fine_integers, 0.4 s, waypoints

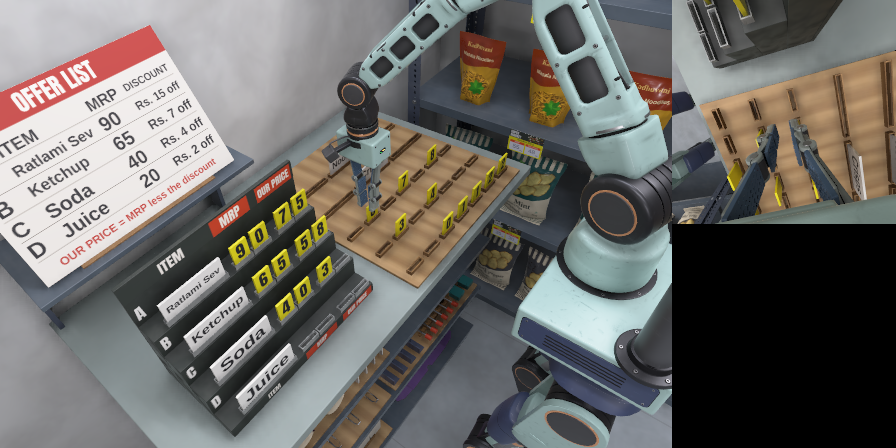R 507 37 120, -1 1 -100, 100 2 -1, 20. Base. Camera -25 639 847, 52 -48 -70, -75 -66 -10
50714,3710,11958,-21914,-22327,86,1999,0,0,0

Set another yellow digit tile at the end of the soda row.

53256,-311,9765,-21998,-22411,34,2000,9,-5,0
